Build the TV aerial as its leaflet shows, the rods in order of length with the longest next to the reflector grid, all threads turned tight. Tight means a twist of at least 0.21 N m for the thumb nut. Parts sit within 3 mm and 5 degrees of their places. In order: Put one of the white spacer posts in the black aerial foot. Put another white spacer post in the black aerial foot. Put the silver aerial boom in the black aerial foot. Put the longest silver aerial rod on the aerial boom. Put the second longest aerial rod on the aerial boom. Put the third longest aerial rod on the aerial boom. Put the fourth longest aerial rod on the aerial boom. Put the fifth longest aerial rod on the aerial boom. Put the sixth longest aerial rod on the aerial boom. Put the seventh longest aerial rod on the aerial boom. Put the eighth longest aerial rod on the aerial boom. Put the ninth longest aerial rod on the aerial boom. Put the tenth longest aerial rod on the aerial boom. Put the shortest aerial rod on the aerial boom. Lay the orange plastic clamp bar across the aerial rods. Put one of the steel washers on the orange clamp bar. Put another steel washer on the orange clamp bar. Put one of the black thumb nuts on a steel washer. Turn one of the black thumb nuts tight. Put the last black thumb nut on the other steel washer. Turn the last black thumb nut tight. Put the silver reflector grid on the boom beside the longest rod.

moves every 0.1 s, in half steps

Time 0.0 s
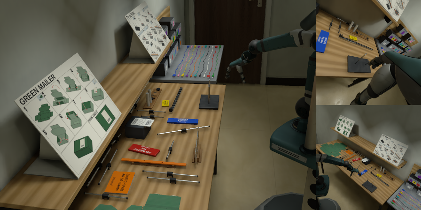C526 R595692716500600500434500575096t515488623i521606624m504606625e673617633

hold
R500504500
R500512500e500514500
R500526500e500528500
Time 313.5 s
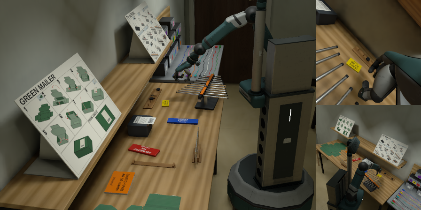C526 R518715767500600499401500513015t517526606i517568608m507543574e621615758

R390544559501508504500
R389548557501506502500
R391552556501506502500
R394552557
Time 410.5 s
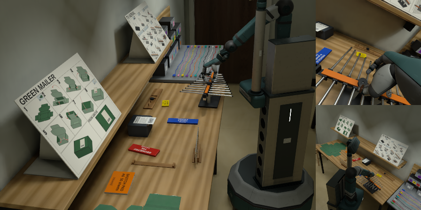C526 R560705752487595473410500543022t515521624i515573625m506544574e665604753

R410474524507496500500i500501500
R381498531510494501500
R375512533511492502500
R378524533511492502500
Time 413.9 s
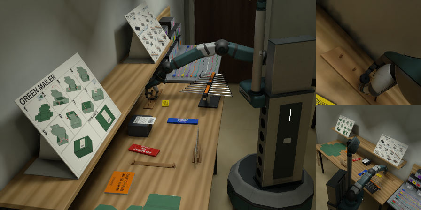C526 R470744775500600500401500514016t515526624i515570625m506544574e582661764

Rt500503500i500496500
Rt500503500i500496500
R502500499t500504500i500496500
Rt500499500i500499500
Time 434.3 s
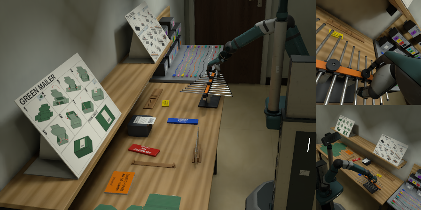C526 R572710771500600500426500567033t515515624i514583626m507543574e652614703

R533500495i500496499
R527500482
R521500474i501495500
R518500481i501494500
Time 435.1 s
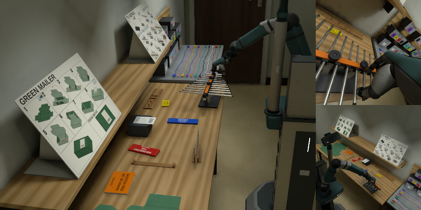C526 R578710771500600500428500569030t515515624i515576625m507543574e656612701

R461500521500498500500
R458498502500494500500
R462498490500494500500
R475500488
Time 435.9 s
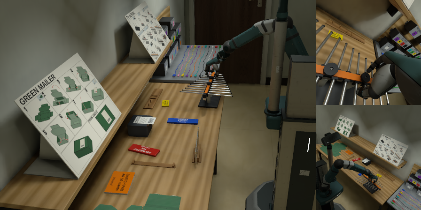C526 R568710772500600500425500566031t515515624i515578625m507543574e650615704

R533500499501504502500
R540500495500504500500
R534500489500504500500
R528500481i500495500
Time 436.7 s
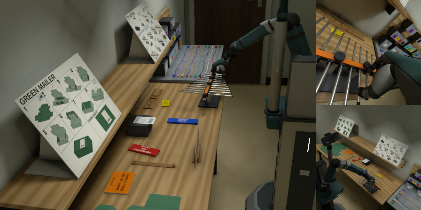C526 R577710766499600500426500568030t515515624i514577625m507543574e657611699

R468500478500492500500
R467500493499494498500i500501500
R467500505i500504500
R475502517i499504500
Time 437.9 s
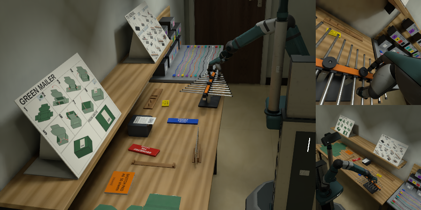C526 R572710773500600500427500568033t515515624i514583625m507543574e652614704

R473500492500496500500i501495500
R478500488500496500500
hold
hold
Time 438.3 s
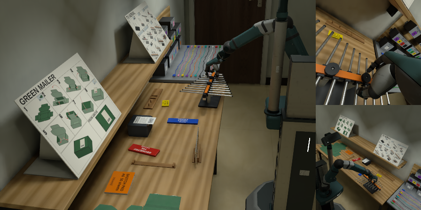C526 R568710772500600500425500566031t515515624i515579625m507543574e650615704

R500498500
R503498501
R518500502500502500500
R534500501500504500500
R538500496500504500500
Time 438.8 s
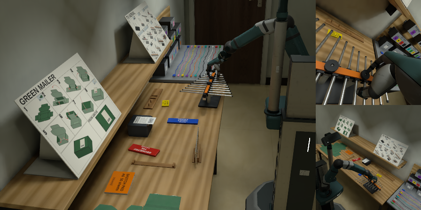C526 R572710772500600500426500567032t515515624i515581625m507543574e652614703

R535498491500504500500
R527500482i501494500
R522500476500500500500i501490500
R517500479i502490500
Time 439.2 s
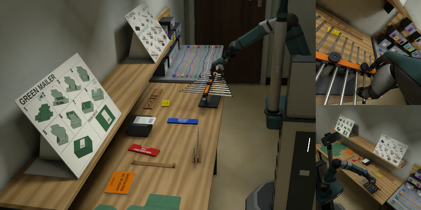C526 R577710770499600500428499569034t515515624i513585625m507543574e656612700

R515500490i502488500
R502500513499502498500i501497500
R487500531i500502500
R471502532i500504500
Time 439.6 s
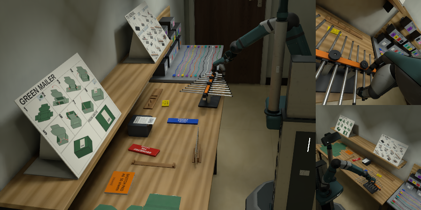C526 R578710771500600500428500569030t515515624i516575625m507543574e656612701

R461500521500498500500
R456500503501494502500
R460500491501492502500
R475498488
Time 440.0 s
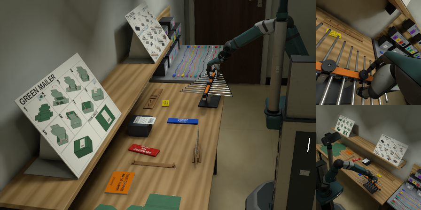C526 R570710773500600500426500567031t515515624i516578625m507543574e651615704

hold
hold
hold
R517500501500502500500
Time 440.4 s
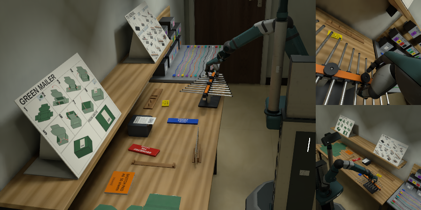C526 R569710772500600500425500567031t515515624i516578625m507543574e650615704

R533500499500504500500
R540500495500504500500
R534498489i500498500
R525500481i500495500
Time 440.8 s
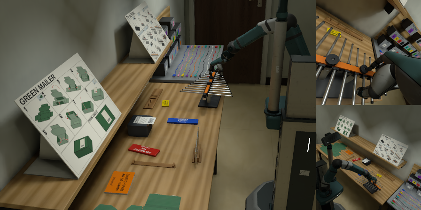C526 R575710771500600501427499568034t515515624i514585625m507543574e654613702

R522500476i500491500
R520500479i501490500
R515500490499500498500i502489500
R502500513500502500500i501497500
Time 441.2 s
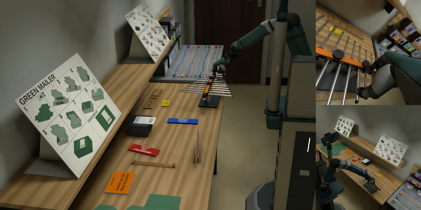C526 R579710768500600500427500569030t515515624i515575625m507543574e657611699

R485500532i500502500
R471502532i500503500
R463500520500498500500
R458500502500496500500
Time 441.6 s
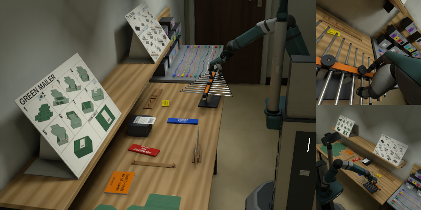C526 R573710774500600500427500569031t515515624i515578625m507543574e653614703

R460498491500494500500
R473498489
R491500494500498500500
hold
hold
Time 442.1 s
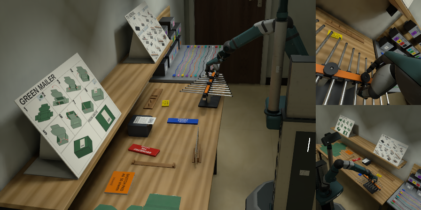C526 R569710772500600500425500567031t515515624i515578625m507543574e650615704

R516500499500502500500
R533500499500504500500
R540498495500504500500
R534498489
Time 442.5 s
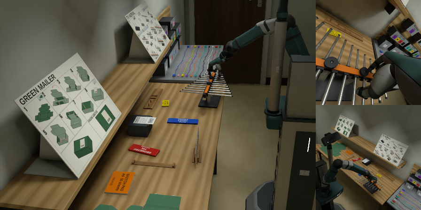C526 R574710772500600500427500568033t515515624i515582625m507543574e653613702

R525500481
R521500474i501492500
R518502481500500500500i502492500
R515500490i503490500
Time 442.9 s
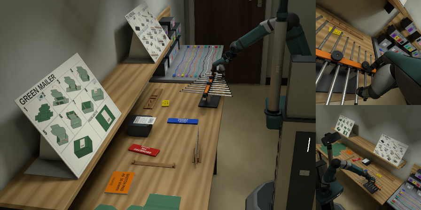C526 R578710768500600500427500569031t515515624i515579625m507543574e657611700

R502500513500502500500i501497500
R485500532i500501500
R471502532i499503500
R461500521500498500500
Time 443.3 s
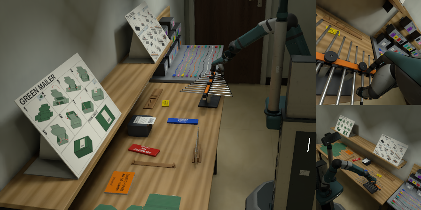C526 R576710773500600500428500569030t515515624i515577625m507543574e654613702

R459498503500494500500
R460498491500494500500
R475500488
R491500494500498500500
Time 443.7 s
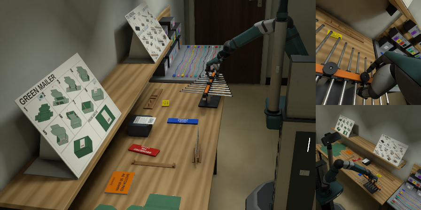C526 R569710772500600500426500567031t515515624i515578625m507543574e650615704

hold
hold
R516500499501502502500
R532500498501504502500
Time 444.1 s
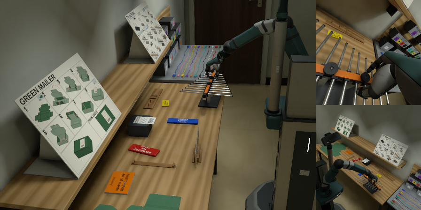C526 R569710772500600500426500567031t515515624i515578625m507543574e651615704

R540500495500504500500
R534500489
R525500481i501495500
R519500475i502493500
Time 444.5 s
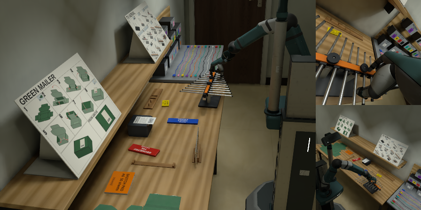C526 R576710771500600501427499568034t515515624i514584625m507543574e655612701

R518500481i502492500
R515500490500502500500i503488500
R502500511500502500500
R486500529i500501500
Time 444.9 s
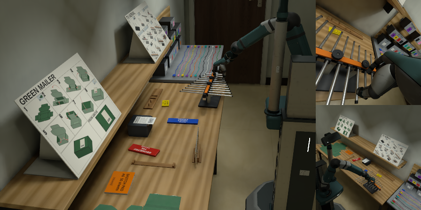C526 R579709769499600501428499569029t515515624i516575625m507543574e657611700

R471502532
R461500521500498500500
R458500502500496500500
R460500491500494500500
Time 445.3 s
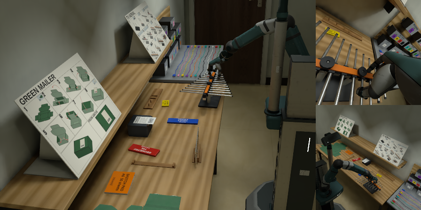C526 R572710774500600500427500568031t515515624i515578625m507543574e652614704

R475498488
hold
hold
hold
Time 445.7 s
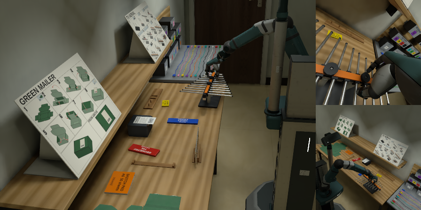C526 R569710772500600500426500567031t515515624i515578625m507543574e650615704

R497502499514478493500t500505500i500495500
R494504499529458486500
R493506497538446482500t500505500
R494506494538446482500t500504500i500497500
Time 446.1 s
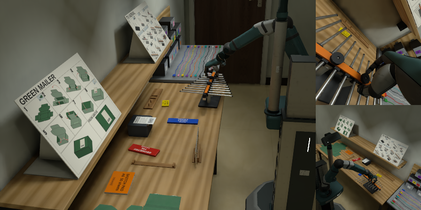C526 R568711773507598521409497542023t515520624i516573625m507543574e650615703

R495506496534454482500t500505499i500494499m500500499
R496504498526464485500t500502500i500499500m499500500
R499502498514480493500t500508499i500492499m500500499
Rt500499500i500502500m500500501
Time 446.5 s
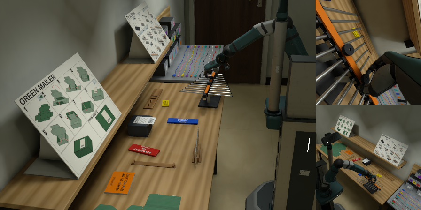C526 R567711773508592538402500522015t515526624i516568625m506543573e650615702

hold
R500500500500500500500
hold
Rt500504501i500497501
hold
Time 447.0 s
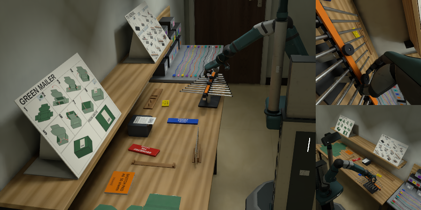C526 R567711773508592538402500522020t515523624i516571625m506543574e650615702

Rt500504500i500496500
Rt500506500i500494500
Rt500506500i500494500
Rt500501500i500499500
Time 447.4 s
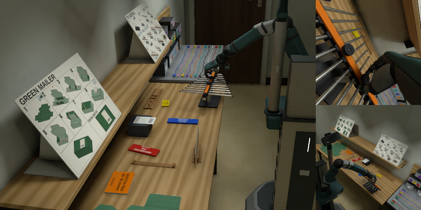C526 R567711773508592538402500522013t516527625i516567626m506543574e650615702

Rt500509497i501491497m500500498
Rt501519493i502482493m500500497
R500500500494506502500t502526490i504475490m500500497
R501498504472536512500m500500497
R501496509446572524500t502525491i504476491m500500497
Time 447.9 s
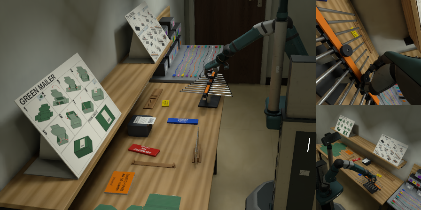C526 R567711773509595530405499531010t515530624i517565625m506544571e649615703

R503498512440590536500m500500497
R507498510445594544500t505524491m500500497
R512500507453594553500t509525491m500500497
R516502506460588558500
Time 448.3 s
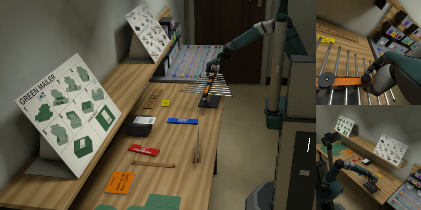C526 R567711773484598491444498583008t506531623i518563625m506544567e650615705

R515502504476556540500t515524492m500500497
R509502503491524518500
Rt516523492m500500497
R504500502
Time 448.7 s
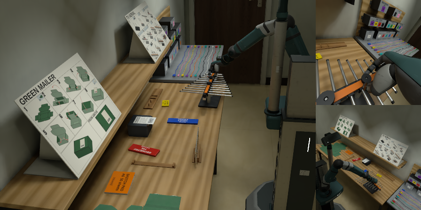C526 R567711773463592487467500594007t507532623i518564625m506544564e652614704

Rt513517495i501482494m500501499
Rt504506499i500494498m500500501
Rt499499500i500501500
Rt500497500i500503500
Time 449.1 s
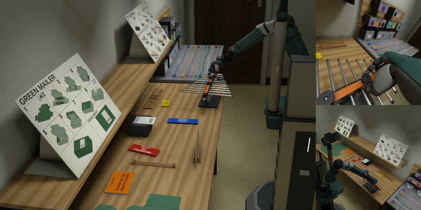C526 R568711773464592487467500594009t506531623i518566626m506544564e652614704

Rt500495500i500504500
Rt505492501i498506500m500500505
Rt507493501m500500506
Rt507496501i498502500m500500506
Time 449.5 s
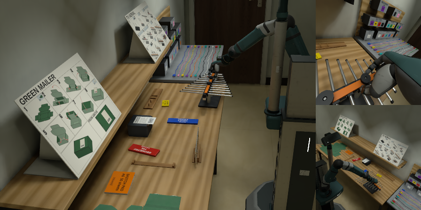C526 R568711773464592487467500594020t511523624i517572626m506543569e652614704

Ri498499500m500500505
Rt502500501i499499500m500500504
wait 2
Rt501500500
R500500500502496499500
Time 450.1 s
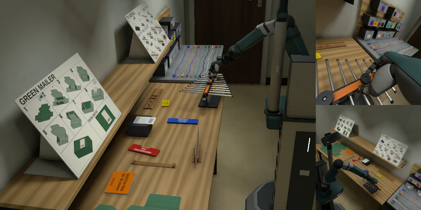C526 R568711773463592487467500594020t514523625i515571626m506543574e652614704

R497498499511480488500
R496498498522462476500
R495498496529450468500
R494498494532446469500
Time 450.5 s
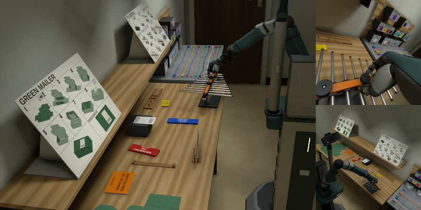C526 R568711773479598494446494584020t515522624i515571626m506543574e652615704

R492498496532446469500
R494500494532446469500
R494500494532446469500
R496500493530446470500
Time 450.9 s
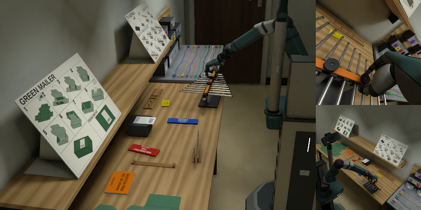C526 R567711773500599513417493555020t515522624i515571626m506543574e650615704

R496500493525454473500
R497500495520464479500
R498500497512480489500
R501500497505492497500
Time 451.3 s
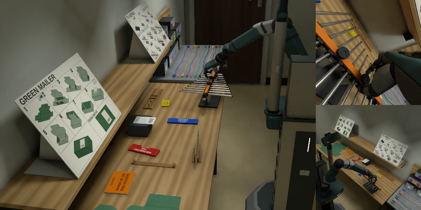C526 R567711773509595529405500531020t515522624i515571626m506543574e649615703

R502500499
hold
Rt500505500i500494500
hold
